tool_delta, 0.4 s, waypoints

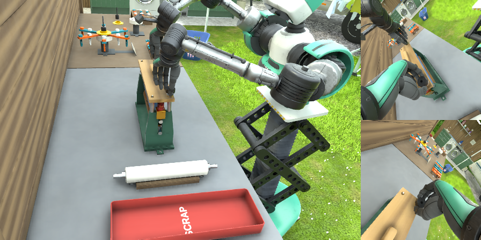R -68 425 1115, 0 100 0, -32 0 95, 24, tips 16 27 124, 21 66 125, 4 67 126, -13 63 121, -27 65 109. L 2 423 822, 0 100 -1, 14 -1 -99, 25, tips 15 -28 124, 21 -69 125, 4 -67 125, -12 -64 122, -28 -66 109. Base. Camera 664, 5 55 83, 100 -8 0

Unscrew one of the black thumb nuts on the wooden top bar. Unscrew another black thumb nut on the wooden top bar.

R495497499500500393484t499512497i499493498m500495498r500500500l500499500 L502497498500500394484t502489497i499508498m500504499r500501500l500501500 B500500500
